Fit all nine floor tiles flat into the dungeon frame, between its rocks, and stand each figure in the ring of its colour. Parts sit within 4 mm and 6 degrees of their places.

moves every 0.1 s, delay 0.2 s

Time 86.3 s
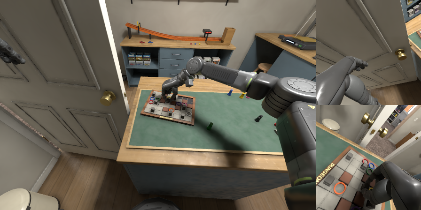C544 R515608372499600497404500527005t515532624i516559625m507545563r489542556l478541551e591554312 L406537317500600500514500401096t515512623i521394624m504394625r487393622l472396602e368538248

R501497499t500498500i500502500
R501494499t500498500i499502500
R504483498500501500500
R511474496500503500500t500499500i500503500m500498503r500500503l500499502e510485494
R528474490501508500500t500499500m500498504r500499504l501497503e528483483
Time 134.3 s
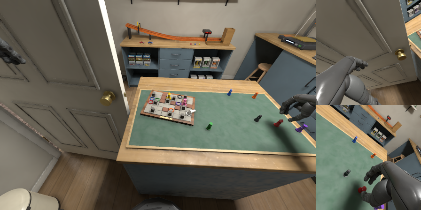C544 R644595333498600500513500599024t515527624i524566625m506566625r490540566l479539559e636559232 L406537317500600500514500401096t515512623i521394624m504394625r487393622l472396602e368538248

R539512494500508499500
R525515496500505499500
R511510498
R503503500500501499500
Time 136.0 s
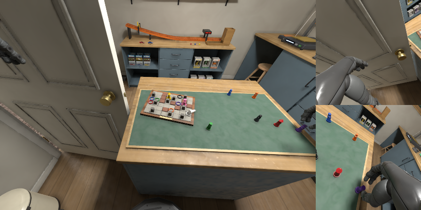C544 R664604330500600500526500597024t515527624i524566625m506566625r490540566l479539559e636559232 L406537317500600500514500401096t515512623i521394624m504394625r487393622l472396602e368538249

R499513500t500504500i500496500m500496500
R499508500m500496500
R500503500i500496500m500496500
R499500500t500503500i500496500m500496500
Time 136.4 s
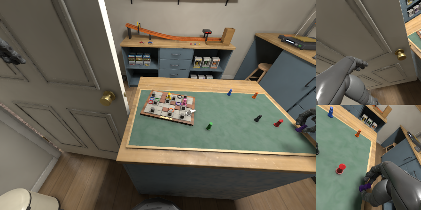C544 R664610330500600500526500597018t515529624i524563625m506563625r490540566l479539559e636559232 L406537317500600500514500401096t515512623i521394624m504394625r487393622l472396602e367538248

Rt500503500i500496500m500496500
Rt500503500i500496500m500495500
Rt500503500i500496500m500495500
Rt500503500i500496500m500495500
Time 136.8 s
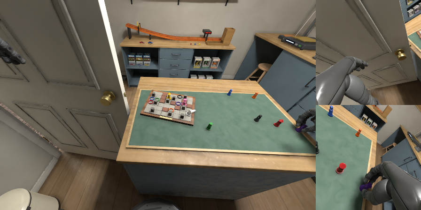C544 R664610330500600500526500597011t515533624i524559625m506558625r490540566l479539559e636559232 L406537317500600500514500401096t515512623i521394624m504394625r487393622l472396602e367538248

Rt500499500i500496500m501500500
Ri500495500
Rt500502500i499500500m500498499
R498491500t500509498i499499499m499495498r500500499l500500499
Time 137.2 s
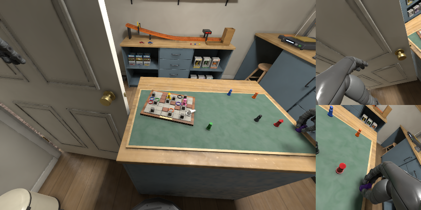C544 R664610330500600500526500597009t515532624i524555626m507557626r490540566l479539559e636559232 L406537317500600500514500401096t515512623i521394624m504394625r487393622l472396602e367538248

R496477501t500510498r500500497l500500497
R488463504t500510497i499497498e500502501
R477455507i499496498m500495498r500500497
R464457511i499496499r500500497l501501498
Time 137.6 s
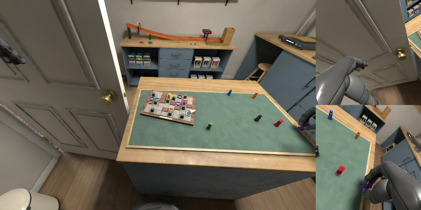C544 R662602330500600500526500597006t516534624i524556625m506556625r490540563l479539557e636559232 L406537317500600500514500401096t515512623i521394624m504394625r487393622l472396602e367538249

R454466514l501501498
R447477516t500510497i499495499m500494498r500500497l501501498
R444486517t500511497m500493497r500500497l500500498
R442493517i499494498l500500498
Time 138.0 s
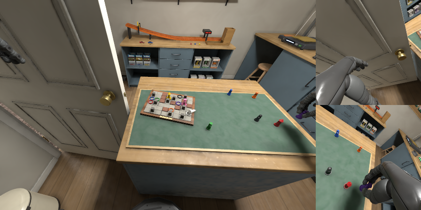C544 R646588335500600500526500597006t516535624i524555625m506556626r490540561l479540555e636557235 L406537317500600500514500401096t515512623i521394624m504394625r487393622l472396602e368538249

R442497517t500512496i499495498r500501497l500500498
R441499517l500501498
R442499517
R441499517
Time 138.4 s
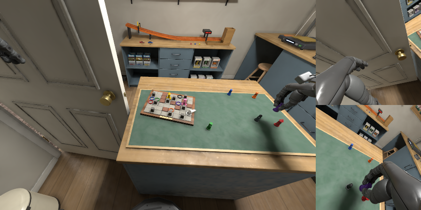C544 R623587342500600500526500596005t516535624i524555625m507555626r490541557l479540552e636555244 L406537317500600500514500401096t515512623i521394624m504394625r487393622l472396602e368538248

R441499517r499502499l500501499
R442500517
R442499517e489493544
R442499517t499510497i499496498e486492545
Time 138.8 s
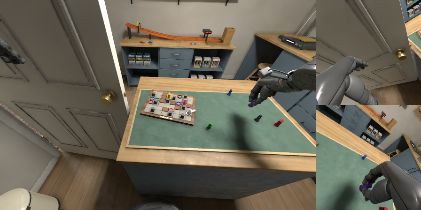C544 R599587348500600500526500597005t516535624i524555625m507555626r490542556l478542551e634554259 L406537317500600500514500401096t515512623i521394624m504394625r487393622l472396602e368538248

R442498517t499508498i499497499m499495498r500501500e481491547
R443500517m499495497e477493548
R443499517e473491547
R443499516
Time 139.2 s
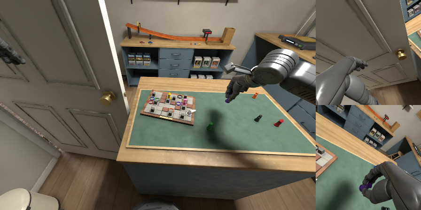C544 R576587355500600500526500597006t515534624i524555625m506555626r490543556l478542551e627551278 L406537317500600500514500401096t515512623i521394624m504394625r487393622l472396602e368538248

R443498516
R442500516
R443499516
R443500516e455493538
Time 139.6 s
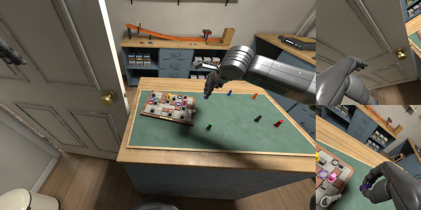C544 R553587363500600500526500597006t515534624i524555625m506555625r490543556l478542551e613549296 L406537317500600500514500401096t515512623i521394624m504394625r487393622l472396602e368538248

R444501516e453492534
R455512512
R475529506
R493539501
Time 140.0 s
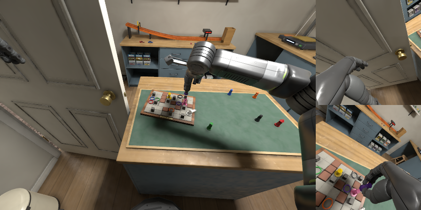C544 R531588369500600500526500597006t515534624i524555625m506555625r490543556l478542551e596546309 L406537317500600500514500401096t515512623i521394624m504394625r487393622l472396602e368538248

R501534499t500509497m500494498
R502520499
R501508499
Rt499509497
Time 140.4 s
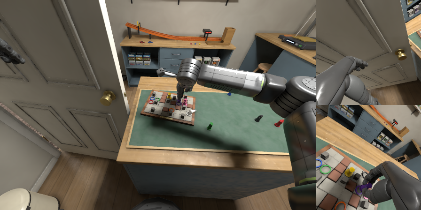C544 R529602369500600500526500597006t515535624i524555625m506556626r490543556l478542551e595553310 L406537317500600500514500401096t515512623i521394624m504394625r487393622l472396602e368538248

R501499499
hold
hold
hold
